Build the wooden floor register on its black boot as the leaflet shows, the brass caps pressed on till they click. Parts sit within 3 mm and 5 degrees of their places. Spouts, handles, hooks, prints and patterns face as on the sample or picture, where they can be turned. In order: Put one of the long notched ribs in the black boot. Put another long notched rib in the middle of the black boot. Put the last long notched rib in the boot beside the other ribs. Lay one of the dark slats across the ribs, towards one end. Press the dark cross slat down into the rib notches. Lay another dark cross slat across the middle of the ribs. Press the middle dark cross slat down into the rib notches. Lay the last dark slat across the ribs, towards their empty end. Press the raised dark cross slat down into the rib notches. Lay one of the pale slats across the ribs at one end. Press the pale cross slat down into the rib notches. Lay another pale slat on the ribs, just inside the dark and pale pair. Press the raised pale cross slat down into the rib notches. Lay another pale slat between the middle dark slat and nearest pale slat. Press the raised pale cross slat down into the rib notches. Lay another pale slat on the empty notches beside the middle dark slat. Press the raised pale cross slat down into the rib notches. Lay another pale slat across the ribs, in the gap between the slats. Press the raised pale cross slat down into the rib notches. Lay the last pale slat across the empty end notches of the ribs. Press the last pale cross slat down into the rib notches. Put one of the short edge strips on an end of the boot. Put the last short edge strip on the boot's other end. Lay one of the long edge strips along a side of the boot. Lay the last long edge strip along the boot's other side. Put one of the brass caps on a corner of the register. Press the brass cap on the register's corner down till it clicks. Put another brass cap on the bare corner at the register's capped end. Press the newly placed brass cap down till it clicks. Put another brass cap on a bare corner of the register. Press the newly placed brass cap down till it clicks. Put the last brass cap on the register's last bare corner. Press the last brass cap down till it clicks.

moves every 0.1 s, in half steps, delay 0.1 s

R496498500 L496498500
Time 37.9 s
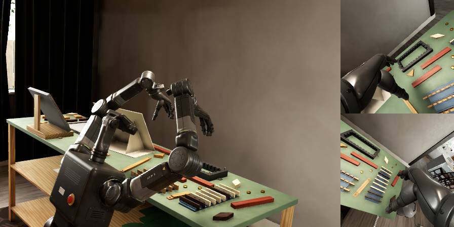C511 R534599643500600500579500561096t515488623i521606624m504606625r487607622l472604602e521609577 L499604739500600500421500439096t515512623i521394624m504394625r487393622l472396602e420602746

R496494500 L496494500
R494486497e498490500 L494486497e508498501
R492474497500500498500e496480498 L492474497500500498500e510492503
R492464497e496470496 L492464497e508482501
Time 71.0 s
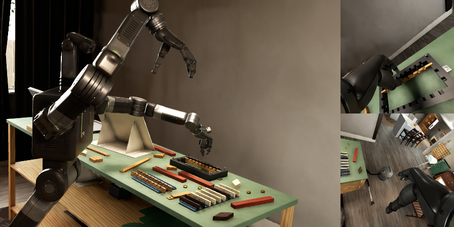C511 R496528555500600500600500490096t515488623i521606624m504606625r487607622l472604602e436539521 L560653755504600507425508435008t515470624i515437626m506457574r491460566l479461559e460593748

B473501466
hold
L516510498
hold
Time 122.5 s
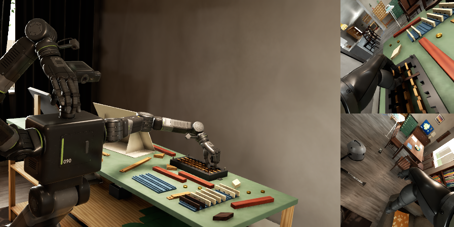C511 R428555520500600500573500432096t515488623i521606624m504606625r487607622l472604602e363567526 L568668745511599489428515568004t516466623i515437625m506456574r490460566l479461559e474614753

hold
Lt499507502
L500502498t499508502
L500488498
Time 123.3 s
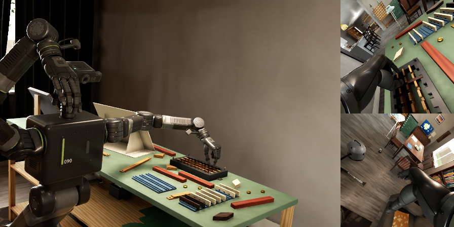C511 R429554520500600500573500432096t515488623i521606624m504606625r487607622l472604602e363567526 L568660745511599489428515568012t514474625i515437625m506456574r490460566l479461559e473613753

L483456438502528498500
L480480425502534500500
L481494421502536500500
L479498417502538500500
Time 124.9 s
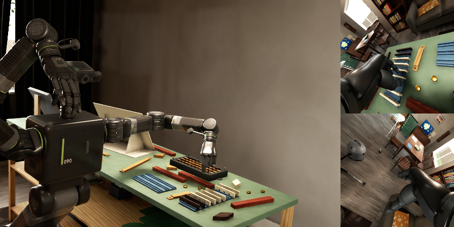C511 R429555520500600500573500432096t515488623i521606624m504606625r487607622l472604602e363567526 L550653682499600490523510597008t515470624i515437625m506456574r490460566l479461559e491610742

L477498419502536500500
L477498419502538500500
L477498419502538500500
L477498421502536500500
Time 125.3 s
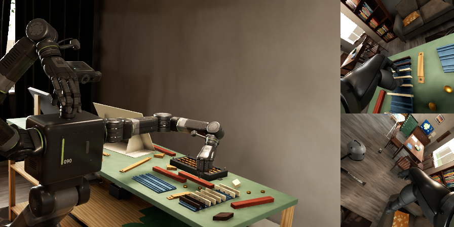C511 R429555520500600500573500432096t515488623i521606624m504606625r487607622l472604602e363566526 L546653666497600492547508588008t515470624i515437625m506456574r490460566l479461559e501610734

L477498419502536500500
L479500423502536500500
L482514431500532500500e538494448
L484534450500524500500e527500459
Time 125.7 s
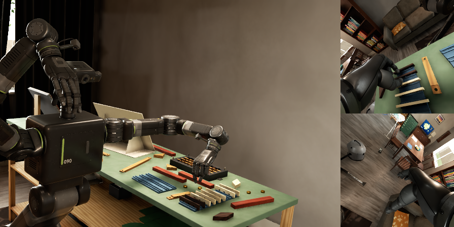C511 R429555520500600500573500432096t515488623i521606624m504606625r487607622l472604602e363566526 L542654650495600495568508573008t515470624i515437625m506456574r490460566l479461559e510610722

L489542471500514500500e515504476
L493536487
L498520498
L498510502
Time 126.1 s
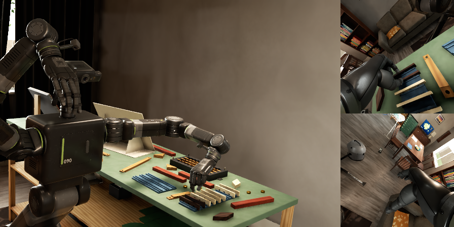C511 R429555520500600500573500432096t515488623i521606624m504606625r487607622l472604602e362566526 L541662646494600495572508569008t515470624i515437625m506456574r490460566l479461559e512610719

L498504500
hold
hold
L498498500
hold
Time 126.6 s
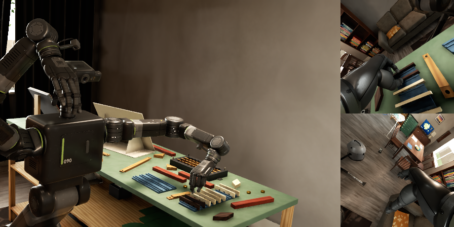C511 R429555520500600500573500432096t515488623i521606624m504606625r487607622l472604602e362566526 L540663646494600495572508569008t515470624i515437625m506456574r490460566l479461559e512611719

hold
hold
hold
L498498502
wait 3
L500510498500498498500
L500522498
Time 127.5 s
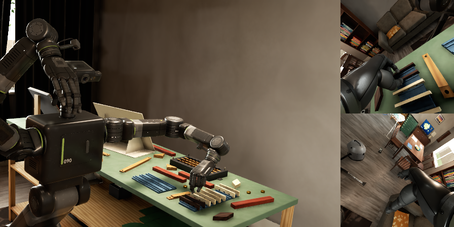C511 R429555520500600500573500432096t515488623i521606624m504606625r487607622l472604602e362566526 L540663647494600495572508569008t515470624i515437625m506456574r490460566l479461559e512611719

L498530498500498500500
L498530500500498500500
L498526500
L498522500
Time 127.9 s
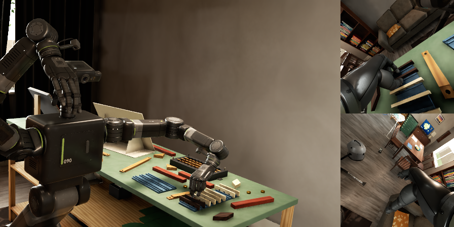C511 R429555520500600500573500432096t515488623i521606624m504606625r487607622l472604602e362566526 L541669646495600495571507570008t515470624i515437625m506456574r490460566l479461559e512612719

L498512500
hold
L498498500
hold
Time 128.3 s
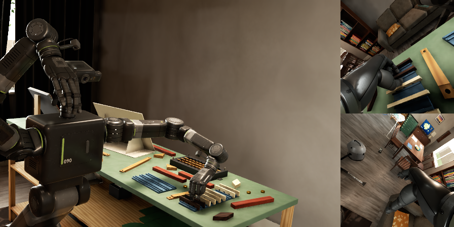C511 R429555520500600500573500432096t515488623i521606624m504606625r487607622l472604602e362566526 L541672646495600495571507570008t515470624i515437625m506456574r490460566l479461559e512613719

Lt500498500i500503500
Lt500496500i501505500
hold
Lt500496500i501505500
Lt500496500i500505500
Lt500496500i500505500
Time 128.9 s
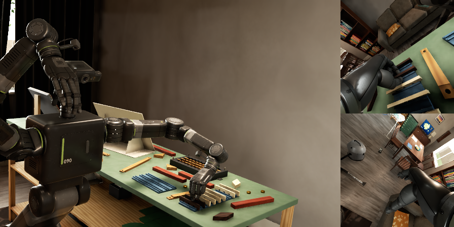C511 R429555520500600500573500432096t515488623i521606624m504606625r487607622l472604602e362566526 L541672646495600495571507570001t515465624i516442626m506456574r490460566l479461559e512613719

Lt499496500i500506500
Lt500499499i501503499
Lt500498499i501504498m500500499r500500499l500500499
Lm500500498r500499498l500500498
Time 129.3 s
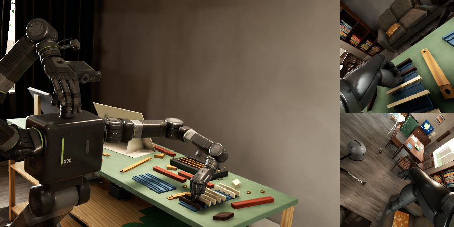C511 R429555520500600500573500432096t515488623i521606624m504606625r487607622l472604602e362566526 L541671646495600495571507570000t515464625i516445626m506456574r490460566l479461559e512613719

Lt500497499i500502499m500500497
Lr500500498
hold
L498496500
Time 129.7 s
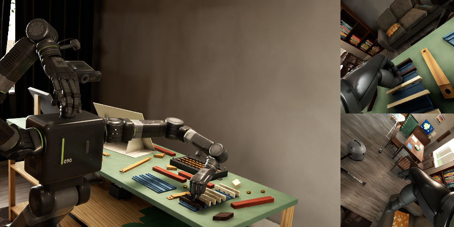C511 R429555520500600500573500432096t515488623i521606624m504606625r487607622l472604602e362566526 L541672646495600495571507570000t515464624i516445626m506456571r490459563l479461557e512613719

L498486500
L498472500
L498462500
L498454500
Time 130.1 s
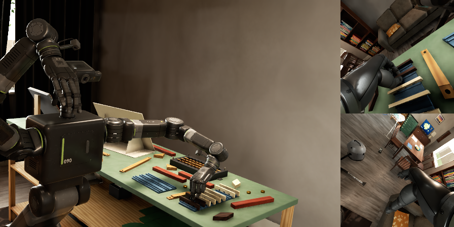C511 R429555520500600500573500432096t515488623i521606624m504606625r487607622l472604602e362566526 L541668646495600495571507570000t515464624i516445626m506456571r490460563l479461557e512612719

L498440500
L499428506500496500500
L503426530500488500500
L503440559500478500500
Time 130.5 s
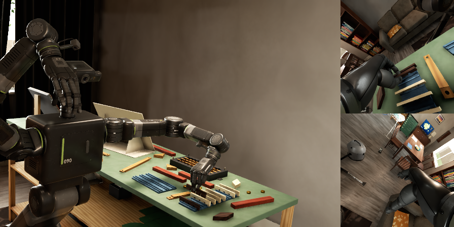C511 R429555519500600500573500432096t515488623i521606624m504606625r487607622l472604602e362566526 L541656647495600495570507572000t515464624i516445626m506456571r490460563l479461557e510610722

L505462583500468500500
L506484591500464500500
L507496595500462502500
L509498596500462502500
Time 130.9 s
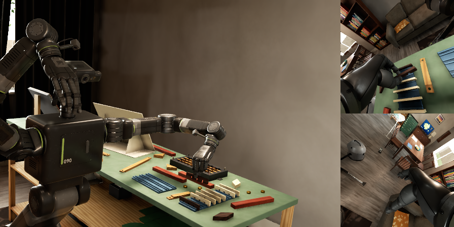C511 R429555520500600500573500432096t515488623i521606624m504606625r487607622l472604602e362566526 L542650664497600494552507585000t515464624i516445626m506456571r490460563l479461557e499609735

L508498593500464500500e441506556
L508498593502464500500e440510548
L508498593502464500500
L507498595502462500500
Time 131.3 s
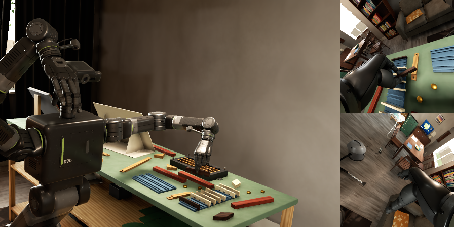C511 R429555520500600500573500432096t515488623i521606624m504606625r487607622l472604602e363567526 L544650684498600493528508596000t515464624i516445626m506456571r490460563l479461557e487610745

L507498595500462500500
L509498594500462500500
L509498594502462500500
L508498593502464500500
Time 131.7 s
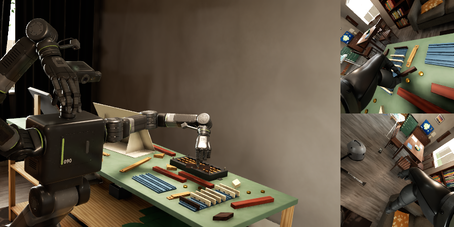C511 R429555520500600500573500432096t515488623i521606624m504606625r487607622l472604602e363566526 L546650704499600492501508600000t515464624i516445626m506456571r490460563l479461557e476610752

L508498593500464500500
L509498594500464498500
L510498592502462498500e466506512
L509498594502462500500
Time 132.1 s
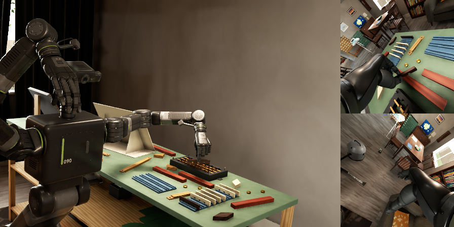C511 R429555520500600500573500432096t515488623i521606624m504606625r487607622l472604602e363566526 L548650723502600493476508597000t515464624i516445626m506456571r490460563l479461557e468611755

L510498592500462500500
L509498594500464500500
L509498594502464500500
L510500590502464500500
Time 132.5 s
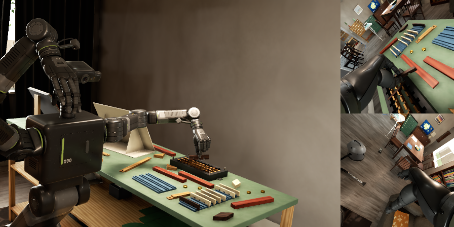C511 R429555520500600500573500432096t515488623i521606624m504606625r487607622l472604602e362566526 L550650743503600493451508587000t515464624i516445626m506456571r490460563l479461557e465611756

L508510585502464500500
L507522577502468500500
L506542553502478500500
L503554525500490498500
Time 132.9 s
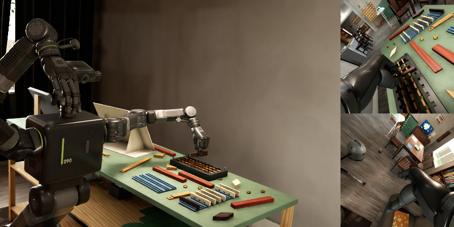C511 R429554520500600500573500432096t515488623i521606624m504606625r487607622l472604602e362566526 L552653761504600494432507573000t515464624i516445626m506456571r490460563l479461557e465612756

L501548506500496498500
L500530500
L500514496
L500506496
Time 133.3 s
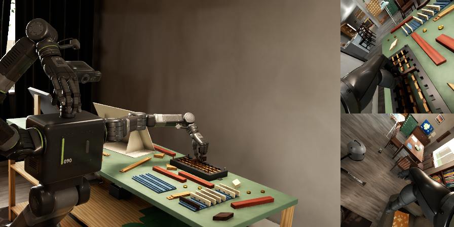C511 R429555520500600500573500432096t515488623i521606624m504606625r487607622l472604602e362567526 L552662763505600494430508571000t515464624i516445626m506456571r490460563l479461557e464615756

Lt501497499m500500499l500499499
L500500496
hold
hold
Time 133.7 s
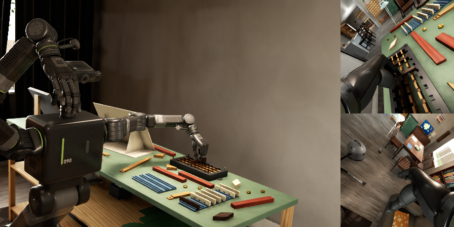C511 R429555520500600500573500432096t515488623i521606624m504606625r487607622l472604602e362567526 L552663763505600494430508571000t515464624i516445626m506456570r490460563l479460557e464615756

L498496498
hold
hold
hold
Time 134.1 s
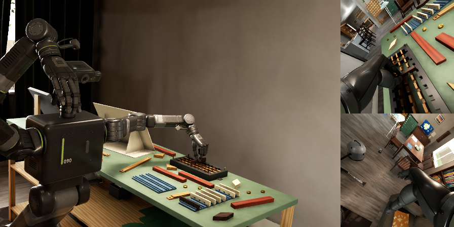C511 R429555520500600500573500432096t515488623i521606624m504606625r487607622l472604602e362567526 L552663763505600494430508571000t516464624i516445626m506456570r490460563l479460556e464615756

L502498496
L503498494
hold
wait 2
L500496496502500500500
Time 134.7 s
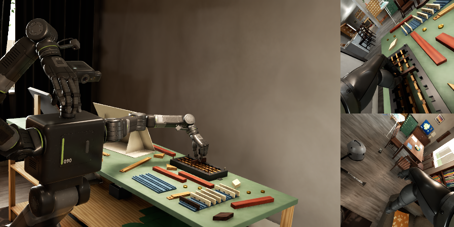C511 R429555520500600500573500432096t515488623i521606624m504606625r487607622l472604602e362567526 L552663762505600494430508571000t516464624i516445626m506456570r490460563l479460556e464615756

L500498496504500498500
L498498496504502498500
L498498498504502498500
hold
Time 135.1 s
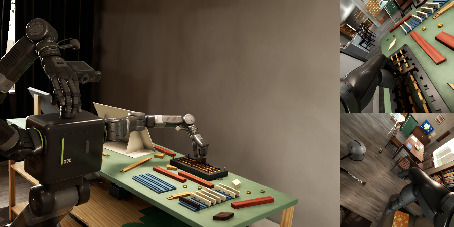C511 R429555520500600500573500432096t515488623i521606624m504606625r487607622l472604602e362567526 L552663762506600497430506572000t516464624i516445626m506456570r490460563l479460556e463615756

L500498496504502496500
hold
hold
L500502498502500498500
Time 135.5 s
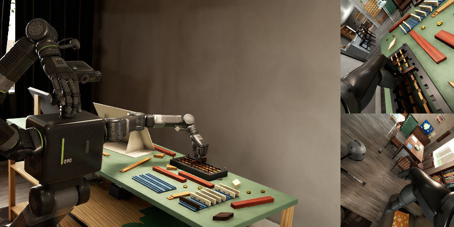C511 R429555520500600500573500432096t515488623i521606624m504606625r487607622l472604602e362567526 L552663762507600499431506572000t516464624i516445626m506456570r490460563l479460556e463615756

L500504498
L500506496
L500504496
L498502496
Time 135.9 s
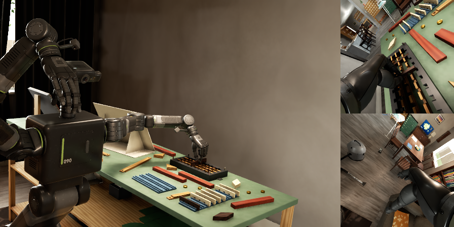C511 R429555520500600500573500432096t515488623i521606624m504606625r487607622l472604602e362567526 L552665762508600500431506572000t516464624i516445626m506456570r490460563l479460556e462616756

L496500496498500502500
L498502498495500506500
L502504498493500507500
L504504498
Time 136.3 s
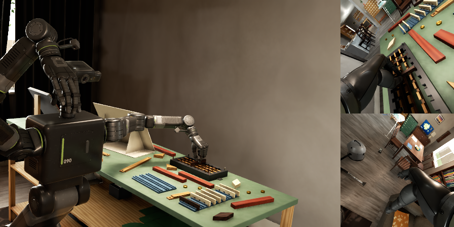C511 R429554520500600500573500432096t515488623i521606624m504606625r487607622l472604602e362566526 L552666762505600496431506572000t516463624i516445626m506456570r490460563l479460556e464616756

L502502498
L500502498
L500502498
hold
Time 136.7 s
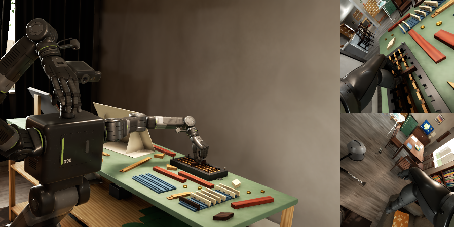C511 R429555520500600500573500432096t515488623i521606624m504606625r487607622l472604602e362567526 L552667762505600496431506572000t516463624i516445626m506456570r490460563l479460556e465616756

hold
Lt500499500
Li500501500
Lt500501500i500499500
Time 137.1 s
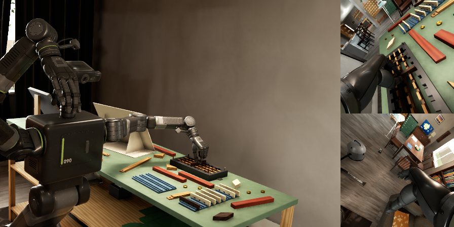C511 R429555520500600500573500432096t515488623i521606624m504606625r487607622l472604602e362566526 L552667762505600496431506572000t516464624i516445626m506456570r490460563l479460556e465616756

Lt500501500i500498500
Lt500502500i500498500
Lt500503500i499497500
Lt500505500i499494500m500500501r500500501l500500501
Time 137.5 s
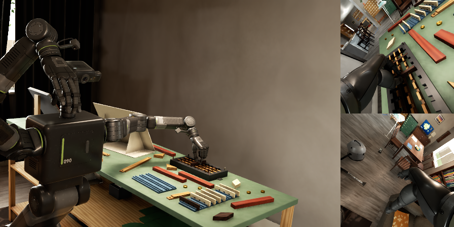C511 R429555520500600500573500432096t515488623i521606624m504606625r487607622l472604602e362566526 L552667762505600496431506572001t515466624i516443626m506456570r490460563l479460556e465616756

Lt500503500i499494500m500500502r500500502
Lm500500502l500500502
Lm500500502r500500502
Lt500501500m500500502
Ll500501501
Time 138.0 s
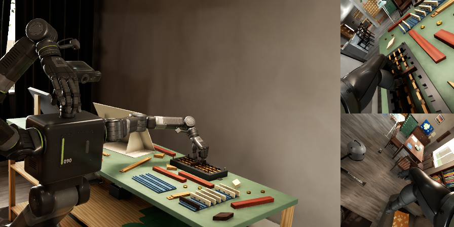C511 R429555520500600500573500432096t515488623i521606624m504606625r487607622l472604602e362566526 L552667762505600496431506572008t515469624i515437626m506456573r491460565l478460558e465616756

L498496498
L498482498
L500468496
L505468493496500498500
L507478491493500495500
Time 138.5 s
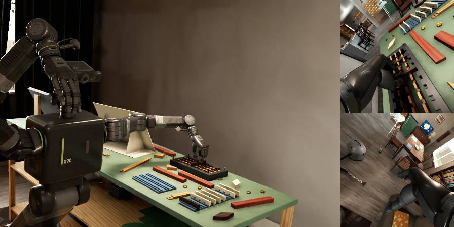C511 R429554520500600500573500432096t515488623i521606624m504606625r487607622l472604602e362567526 L552664762505600496431506572008t515470624i515437626m506456574r491460566l478461559e465615756

L509490489491500493500
L509500489491500491500
L507512491
L502520496
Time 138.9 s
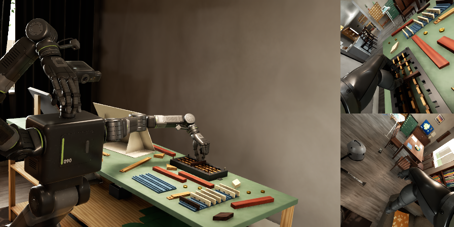C511 R429555520500600500573500432096t515488623i521606624m504606625r487607622l472604602e362567526 L554662760510599490432515571008t515470624i515437626m506456574r491460566l478461559e465617756

L500522496
L500524498500500500500
L500526498
L500524498
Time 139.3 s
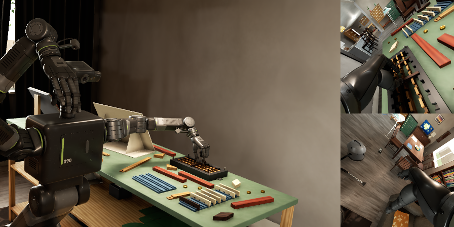C511 R429555520500600500573500432096t515488623i521606624m504606625r487607622l472604602e362566526 L554667760510599489431515571009t515470624i515437626m506456574r491460566l478461559e465619755

L502514496
Lt499500501
hold
hold
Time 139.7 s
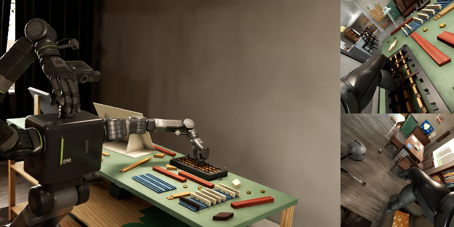C511 R428555520500600500573500432096t515488623i521606624m504606625r487607622l472604602e363566526 L554668760510599489431515571008t515470624i515437626m506456574r491460566l478461559e466620755

L502494498
L500476498
L500446496
L497424490498502500500
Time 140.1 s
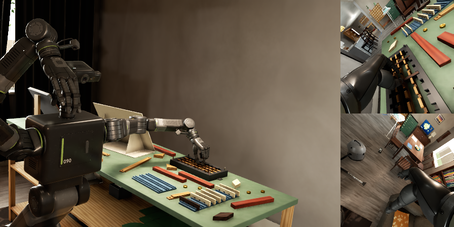C511 R429555520500600500573500432096t515488623i521606624m504606625r487607622l472604602e363566526 L555665760510599489431515571009t515470625i515437626m506456574r491460566l478461559e465618755

L492428461500514500500
L488448430502526500500
L487472406502534500500
L483490397502538500500
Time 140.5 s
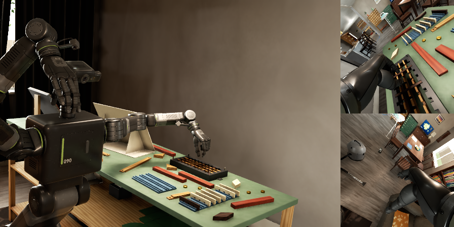C511 R429554520500600500573500432096t515488623i521606624m504606625r487607622l472604602e362567526 L553653751509599489440514579009t515470625i515437626m506456574r491460566l478461559e464615756

L484498394502540500500
L482498395502540500500
L482498393500540500500
L482498395500540500500
